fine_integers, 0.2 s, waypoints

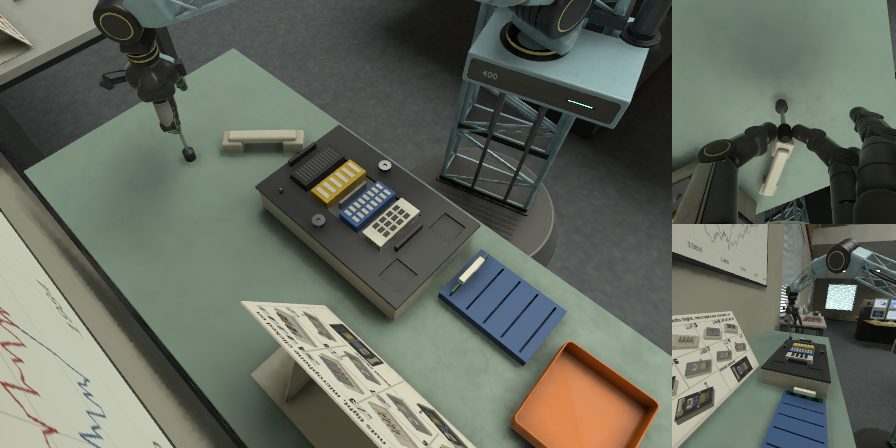R 621 -633 134, -5 -4 -100, -71 -70 6, 18, tips 0 -21 175, 30 94 176, 0 20 178, -30 103 173. Base. Camera 1115 100 899, -46 -30 -84, -50 87 -3
62139,-63270,13363,28438,-11992,-502,1754,0,-2056,17487,3034,9436,17631,0,2028,17767,-3034,10311,17327,0,0,0

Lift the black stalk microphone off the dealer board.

62086,-63213,13347,28440,-11995,-499,2749,0,-2862,17543,3034,10536,17031,0,2677,17718,-3034,11092,16787,4,0,-1
